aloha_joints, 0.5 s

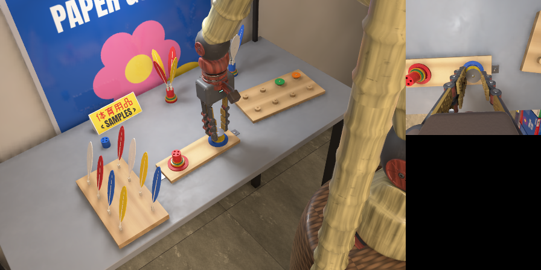R joints -18 19 39 92 0 30 1, 539 164 58, 0 0 -100, 29 -96 0, 32. Torso joints 285. Base. Camera -275 441 873, 69 -20 -70, -34 -94 -7
[-0.311, 0.325, 0.676, 1.607, 0.001, 0.523, 0.018, 0.24, 0.285, 0.000, 0.000, 0.000]

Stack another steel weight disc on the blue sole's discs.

[-0.311, 0.345, 0.685, 1.599, 0.000, 0.503, 0.020, 0.22, 0.285, 0.000, 0.000, 0.000]
